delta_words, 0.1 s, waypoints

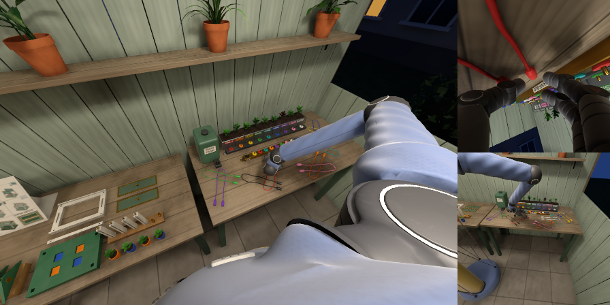R 327 859 692, 36 58 73, -72 -33 61, 25, tips 0 -25 176, 15 23 178, -15 23 178. Base. Camera 1736, 0 75 66, 100 0 0

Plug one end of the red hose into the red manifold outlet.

R left 1 down 12 away 1 cw 1 close 1t500502500i500499500m500499500 B500500500
